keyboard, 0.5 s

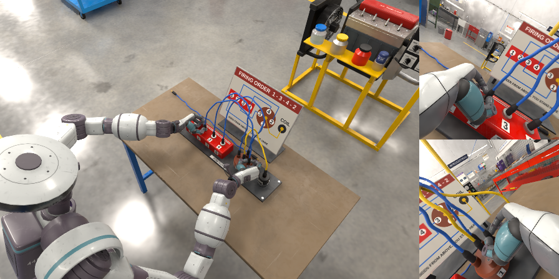R 200 1275 858, 8 41 91, 100 0 -9, 1, tips 27 42 133, 27 72 136, 9 56 78. L -27 1287 1083, 85 50 -16, -19 1 -98, 0, tips 29 -44 133, 27 -75 135, 9 -56 78. Base. Camera 1369, 0 79 62, 100 0 0

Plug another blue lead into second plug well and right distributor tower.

R> thumb 1 -17 9 index -3 17 10 L> thumb 2 16 9 index -3 -17 9
